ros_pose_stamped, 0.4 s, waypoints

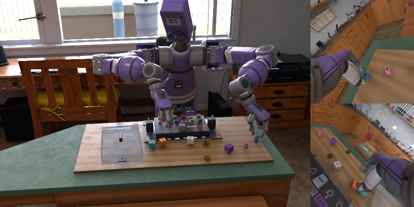R 585 -128 979, 0 0 -100, 95 30 0, 39, tips 15 20 124, 24 74 126, 6 74 125, -10 40 66. L 604 270 907, 0 0 -100, -63 -78 0, 11, tips 15 -28 124, 16 -65 125, 6 -43 74, -10 -40 66. Base. Camera 1840 -243 1633, -91 5 -41, 7 100 -2
right_pose: {position: {x: 0.5853, y: -0.1276, z: 0.9787}, orientation: {x: 0.591, y: 0.807, z: 0.000, w: 0.002}}
right_gripper: {position: 0.0387}
right_thumb: {thumb_x: 0.0145, thumb_y: 0.0203, thumb_z: 0.1240}
right_index: {index_x: 0.0240, index_y: 0.0737, index_z: 0.1255}
right_middle: {middle_x: 0.0064, middle_y: 0.0743, middle_z: 0.1250}
right_ring: {ring_x: -0.0102, ring_y: 0.0404, ring_z: 0.0660}
left_pose: {position: {x: 0.6039, y: 0.2697, z: 0.9068}, orientation: {x: 0.942, y: -0.335, z: -0.002, w: 0.001}}
left_gripper: {position: 0.0110}
left_thumb: {thumb_x: 0.0149, thumb_y: -0.0281, thumb_z: 0.1240}
left_index: {index_x: 0.0155, index_y: -0.0649, index_z: 0.1253}
left_middle: {middle_x: 0.0059, middle_y: -0.0433, middle_z: 0.0742}
left_ring: {ring_x: -0.0098, ring_y: -0.0402, ring_z: 0.0659}
base: {forward: 0.0000, left: 0.0000, turn_left: 0.000}

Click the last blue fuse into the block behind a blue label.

right_pose: {position: {x: 0.5976, y: -0.1424, z: 0.9216}, orientation: {x: 0.591, y: 0.807, z: -0.001, w: 0.001}}
right_gripper: {position: 0.0398}
right_thumb: {thumb_x: 0.0146, thumb_y: 0.0197, thumb_z: 0.1240}
right_index: {index_x: 0.0242, index_y: 0.0740, index_z: 0.1255}
right_middle: {middle_x: 0.0064, middle_y: 0.0747, middle_z: 0.1249}
right_ring: {ring_x: -0.0102, ring_y: 0.0404, ring_z: 0.0661}
left_pose: {position: {x: 0.6033, y: 0.2690, z: 0.8915}, orientation: {x: 0.942, y: -0.335, z: -0.002, w: 0.001}}
left_gripper: {position: 0.0029}
left_thumb: {thumb_x: 0.0148, thumb_y: -0.0346, thumb_z: 0.1240}
left_index: {index_x: 0.0161, index_y: -0.0567, index_z: 0.1254}
left_middle: {middle_x: 0.0057, middle_y: -0.0432, middle_z: 0.0740}
left_ring: {ring_x: -0.0097, ring_y: -0.0402, ring_z: 0.0660}
